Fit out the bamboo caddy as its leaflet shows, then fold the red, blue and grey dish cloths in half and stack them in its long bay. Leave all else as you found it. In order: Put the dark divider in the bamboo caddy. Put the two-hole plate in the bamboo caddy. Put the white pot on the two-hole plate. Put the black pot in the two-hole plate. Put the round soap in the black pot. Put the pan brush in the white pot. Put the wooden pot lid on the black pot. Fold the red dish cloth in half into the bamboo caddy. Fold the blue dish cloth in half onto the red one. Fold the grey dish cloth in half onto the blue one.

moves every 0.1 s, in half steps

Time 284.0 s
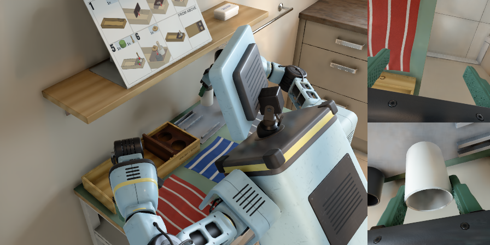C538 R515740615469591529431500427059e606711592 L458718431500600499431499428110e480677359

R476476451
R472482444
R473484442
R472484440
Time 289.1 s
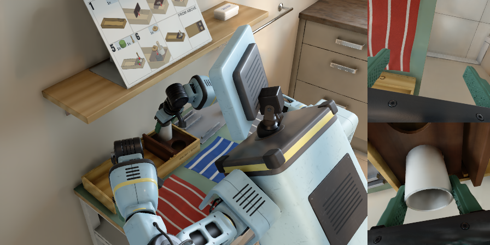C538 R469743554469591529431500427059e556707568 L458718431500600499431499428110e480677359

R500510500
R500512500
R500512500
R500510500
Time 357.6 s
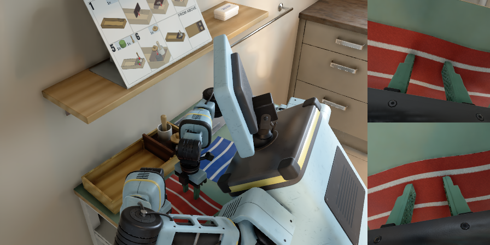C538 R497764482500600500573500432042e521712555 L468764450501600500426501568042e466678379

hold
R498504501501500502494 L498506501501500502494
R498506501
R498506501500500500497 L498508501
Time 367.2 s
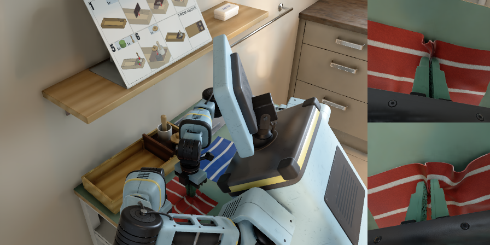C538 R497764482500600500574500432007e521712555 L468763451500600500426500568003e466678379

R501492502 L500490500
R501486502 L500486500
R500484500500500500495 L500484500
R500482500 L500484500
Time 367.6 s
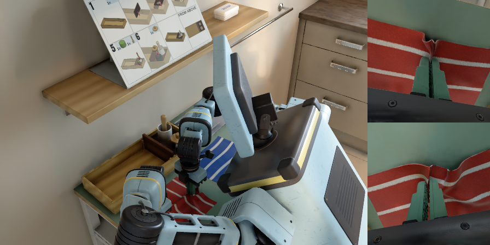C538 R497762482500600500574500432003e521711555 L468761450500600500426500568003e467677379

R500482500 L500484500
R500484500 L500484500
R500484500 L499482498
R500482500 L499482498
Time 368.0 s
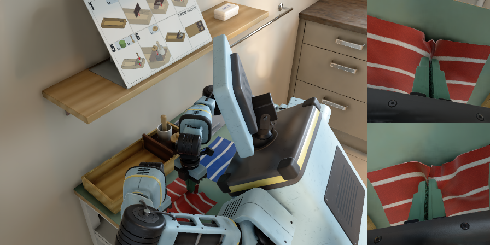C538 R497759482500600500574500432002e521709555 L468758451500600500426500568003e468675378

R500482500 L500484500
R501486502 L500486500
R501490502 L500490500
R502494499 L500494500
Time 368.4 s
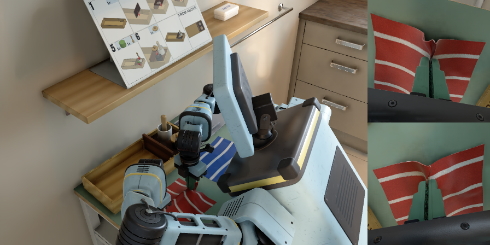C538 R497755482500600500574500432002e521707555 L468754450500600500426500568003e469674377

hold
R500500500
hold
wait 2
R500496500 L500496500
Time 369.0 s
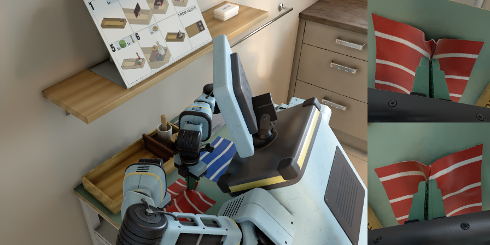C538 R497755482500600500574500432002e521707555 L468754450500600500426500568003e469674377

R500490500 L500490500
R500482500 L498480501
R500474500 L497474499
R500470500500502500500 L499470498
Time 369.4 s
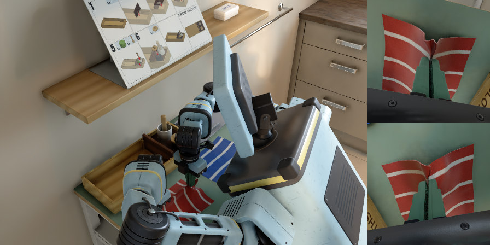C538 R497750482500600500574500432002e521705555 L468749450500600500426500568003e470673376

R501468502 L500470500500502500500
R501468502 L500468500
R498468501501502502500 L498468501
R497470502 L496468500501502502500
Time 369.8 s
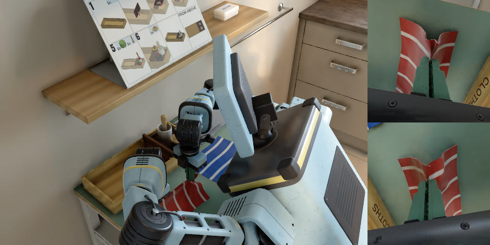C538 R496743482499600500573501431002e522702554 L467743451500600500427500568003e472670375

R495470503504500502500e502474496 L494470502504502502500
R493470504505500504500e504466495 L493470504505500504500
R492470505506500506500e507456496 L492470505506500506500e507492496
R491470508507500507500e511450495 L490470506505500508500e506496491
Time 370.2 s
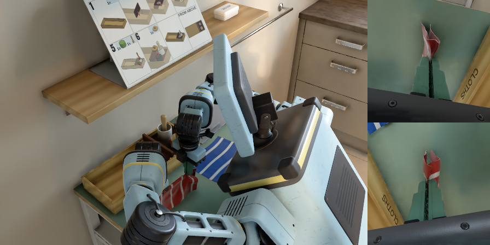C538 R495737483496600504573505431002e522695553 L466736452496600504428495569003e474668373

R489470509507500507500e510460496 L487472506507500507500
R490472506507500507500e506472494 L488472507507500507500
R490474506507500507500e504476491 L488472507507500507500
R493480504506500506500 L492480505504500507500
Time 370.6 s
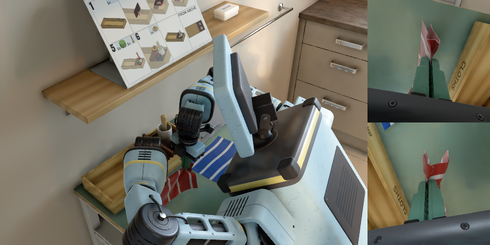C538 R493732485491599508572512432002e524688552 L464731453492599508428488568003e475668371

R496488505 L494488502
R498494504 L496494500501500502500
L498498501
hold
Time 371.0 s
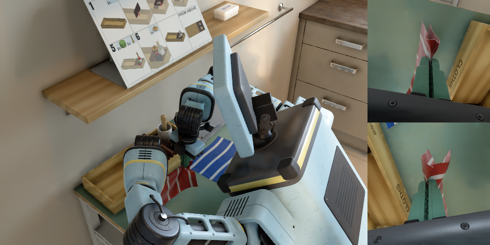C538 R492730485490599509572514432002e524686552 L463729454490599510428486568003e475668371

hold
hold
hold
hold
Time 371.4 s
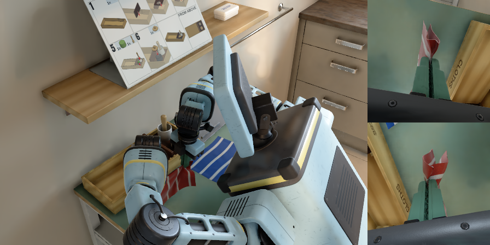C538 R492730485490599509572514432002e524686552 L463729454490599510428486568003e475668371

hold
hold
hold
hold
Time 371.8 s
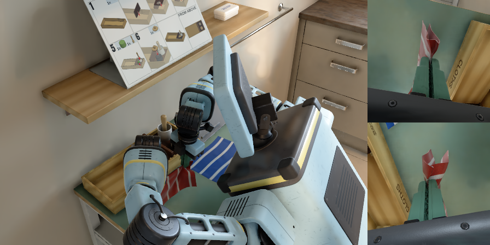C538 R492730485490599509572514432002e524686552 L463729454490599510428486568003e475668371

R500500500
hold
hold
hold
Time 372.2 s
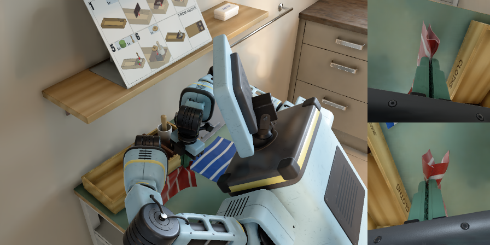C538 R492730485490599509572514432002e524686552 L463729454490599510428486568003e475668371

hold
hold
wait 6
L501500497 B500501499
R502500499 L502500496500498500500 B500502496
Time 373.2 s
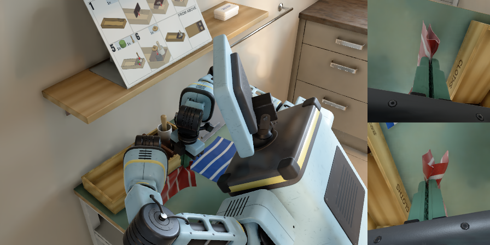C538 R492730485490599509572514432002e524686552 L463729454490599510428486568003e475668371

R502500496501498502500 L503500493500496500500 B501503493
R502500496501496502500 L505500492500496500500 B501505491
R501500497500494500500 L506500491500496500500 B501507489
R501500494502494499500 L509500487500494500500 B501509487
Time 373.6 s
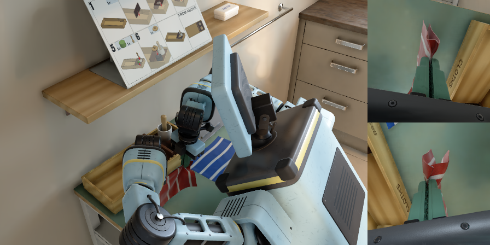C538 R492730485489599509572514432002e526686551 L463729454490599510428486568003e473668371

R503500493502494499500 L509500485500492500500 B502510484
R503500493500494500500 L509500485500492500500 B502510482
R503500493500492500500 L512500485500492500500 B502511480
R503500493500492500500 L514500484498492501500 B502512479
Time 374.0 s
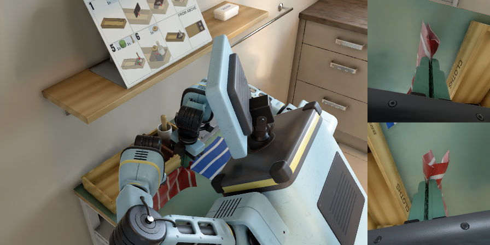C538 R492730485489599509572514432002e528687550 L463729453490599510428486568003e468668370

R504500491500492500500 L514500481500492500500 B502513478
R504500491500490500500 L514500481500490500500 B502514478
R504500491500490500500 L514500481500490500500 B503514477
R504500491500490500500 L514500481500490500500 B503514476
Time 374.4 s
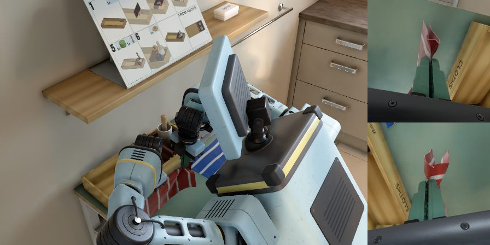C538 R492730485489599509572514432002e531687548 L463729453490599510428486568003e461667370

R505500492500490500500 L513500483500490500500 B502514476
R505500492500490500500 L515500483500490500500 B502514477
R504500491502492499500 L517500482500492500500 B502513478
R502500492502492499500 L513500483500492500500 B502512479
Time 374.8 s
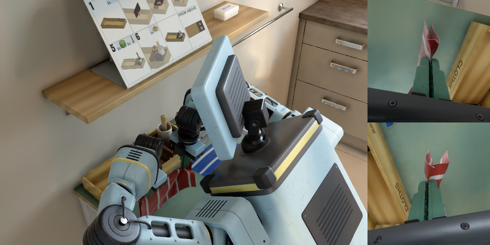C538 R492730484490599509572514432002e534687546 L463729452490599510428486567003e453667371

R503500493500492500500 L512500485499492498500 B502511480
R504500495500492500500 L513500487500492500500 B502511482
R502500496500494500500 L511500488500494500500 B502510483
R501500494500494500500 L507500489500494500500 B502509485
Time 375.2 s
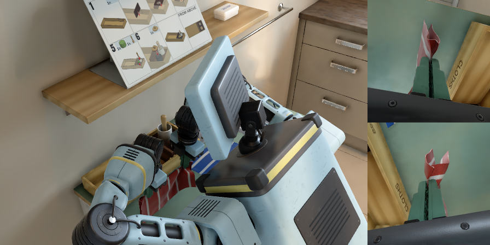C538 R492730485490599509572514432002e536687545 L463729452490599510427486567003e447667373

R501500494 L506500491 B501507488
R502500496500496500500 L506500494500496500500 B501506491
L506500494 B501504493
R502500499500498500500 L502500496500498500500 B500503495
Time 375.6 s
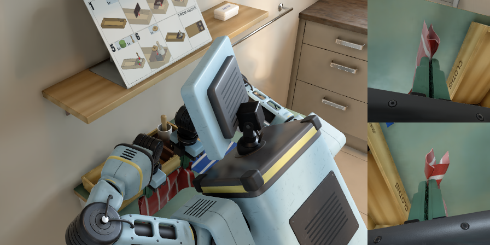C538 R491730484490599509572514432002e537687544 L463729452490599510427486567003e444667374

R500500500 L502500499
hold
hold
hold
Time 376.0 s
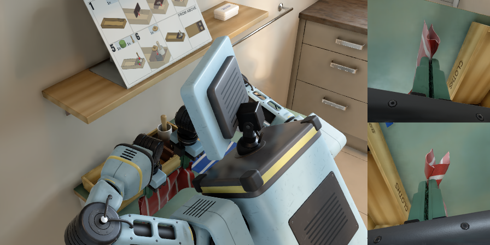C538 R491730484490599509572514432002e537688544 L463729452490599510427486567003e444667374

hold
hold
hold
hold
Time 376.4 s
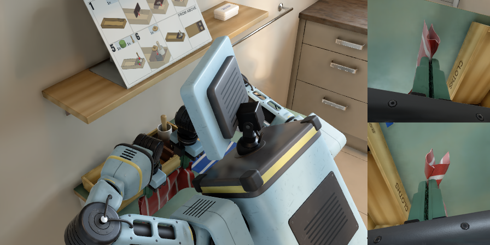C538 R491730484490599509572514432002e537688544 L463729452490599510427486567003e444667374

hold
hold
hold
R496498505501500502500 L495498503501500502500
R491496508502500503500 L489496509503500505500
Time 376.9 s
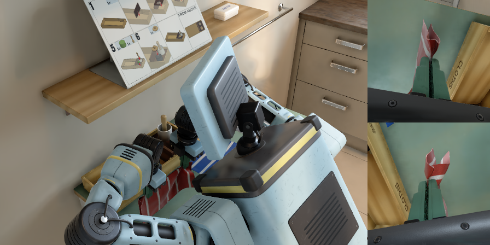C538 R491730485489599509572514432002e537687544 L462729452490599510428486567003e444667374

R482492516507500507500 L482492516507500507500
R474488523511500510500 L474486523508500509500
R472484527511500510500 L470484528509500511500
R472484530510500512500 L467484530510500512500
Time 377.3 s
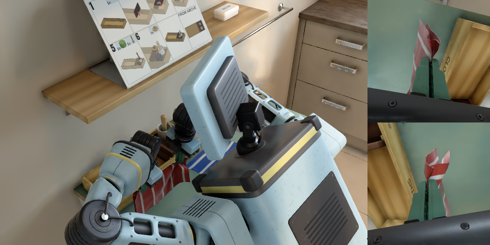C538 R486727489484597515571522434002e538686544 L458727457484597515429478566003e444666375

R470484531510500512500 L467486530510500512500
R469484529512502511500 L469484529512500511500
R470484528512502511500 L469484529512500511500
R469484526510500512500 L468484528511500514500
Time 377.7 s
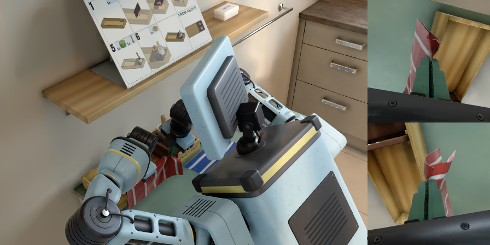C538 R480724495476594523569534435002e539683544 L451723464476594523431467564003e444665376

R469486529510500512500 L468486528510500512500
R469488529511500510500 L469488529509500511500
R469490529511500510500e503490498 L466490529508500509500
R469492529508500509500e506492501 L469492529508500509500
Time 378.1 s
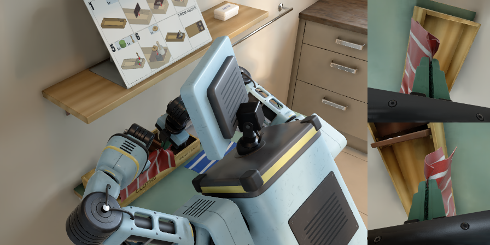C538 R473722501469590530566543438002e540682544 L444721470469590530434457562003e444664378

R470496528505500508500e505498504 L469496529507500507500
R470500531504500507500 L469498529505500508500
R469500529505500504500 L466500529504500507500
R469502529505500504500 L468502528503500505500e490506518
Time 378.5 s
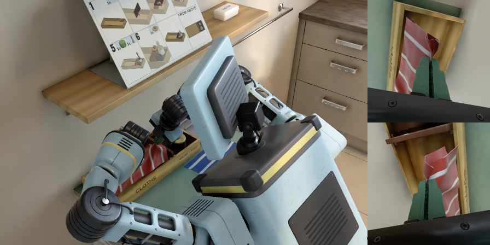C538 R467721508465587533564548440002e540682544 L438720477464587533437451560003e443664382

R469504529505500504500 L468504528505500504500
R470504531503500505500 L468504528505500504500
R470506528502500503500 L469506526
R472508530 L469508526502500503500
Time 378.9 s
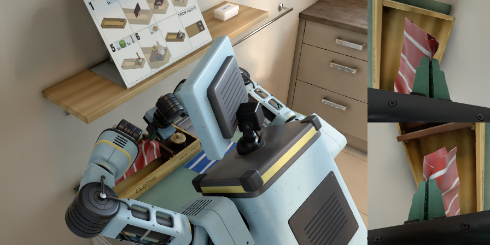C538 R461722513462586535563551441002e539684544 L432721482463586536438448559003e441665387

R470512528501500502500 L469514526
R472516527 L471516525
R474516526 L471518525
R474516526e493508497 L471516525
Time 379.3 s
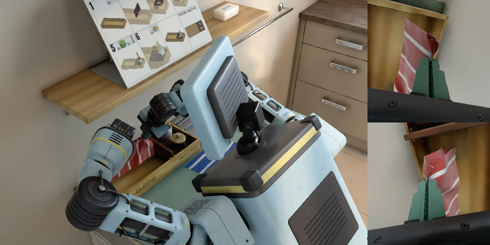C538 R454725520462585535562552442002e538687544 L425725489462585536438448559003e440666392

R474518526500502500500e492508495 L472518523
R472518527e492508495 L472518523497498499500
R473516529499500498500e490512495 L470516524
R473516529 L471516525e485524526
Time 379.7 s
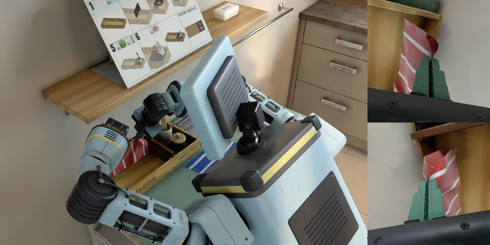C538 R448729525462586535562551441002e536689543 L419728494462586535438449559003e439668398

R472516527 L470516524500500500500e480534524
R472512527 L468514525499500498500e484526524
R473510529499502498500 L470510524e492516529
R475510528 L473510522e492520524
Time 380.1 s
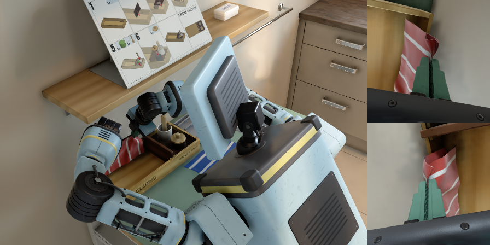C538 R442732531463586534563550441002e533692541 L413731500464586535437450559003e436674404

R481508519 L479508516e490522518
R490504514 L485506510e491518513
R495502508 L492502503498500501500e495510508
hold
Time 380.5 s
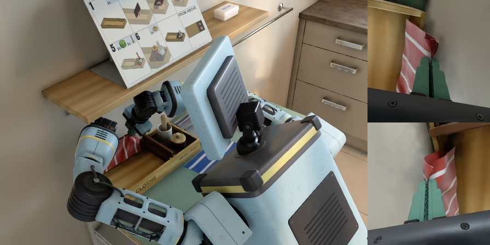C538 R439733534463587534563550441002e532693540 L410732503464586535437450559003e434677407

hold
hold
hold
hold
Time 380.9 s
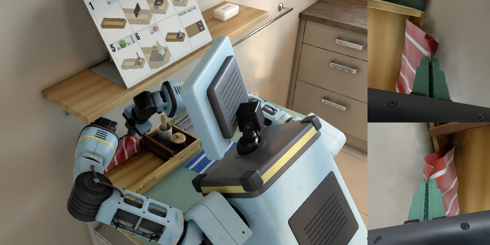C538 R439733534463587534563550441002e532693540 L410732503464586535437450560003e434677407

hold
hold
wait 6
R503502501 L500502496
R503504498499500498500 L501504494499498498500
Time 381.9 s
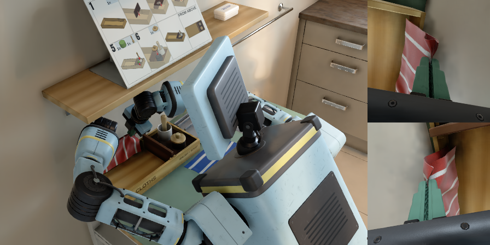C538 R439733534463586534563550441002e532693540 L410732503464586535438450560003e434677407

R507510496 L506510494
R507514493 L507514493
R509516492499500498500 L508516490497500499500
R510514489498500497500 L510516489496500498500
